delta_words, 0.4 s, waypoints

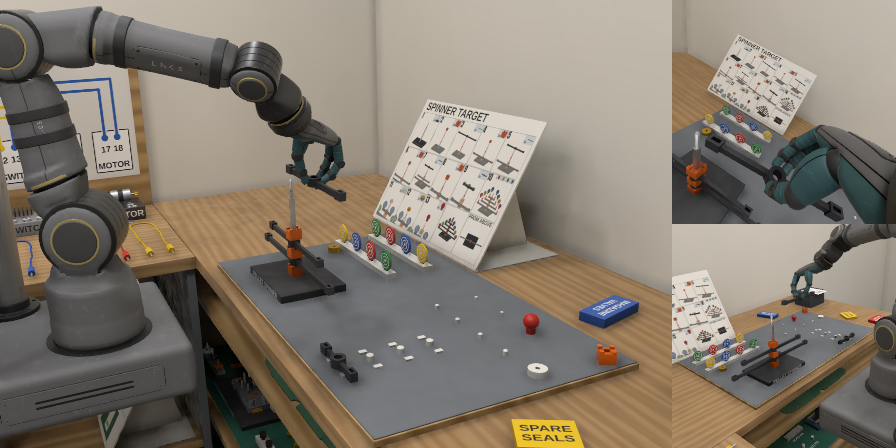R -44 256 1104, -14 94 32, 92 0 40, 15, tips 12 25 104, 20 52 105, 5 53 105. Base. Camera 487, -1 29 96, 100 4 0

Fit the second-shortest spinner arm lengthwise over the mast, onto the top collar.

R left 45 down 4 away 116 tipaway 0 close 14t502516495i498491497m500493497
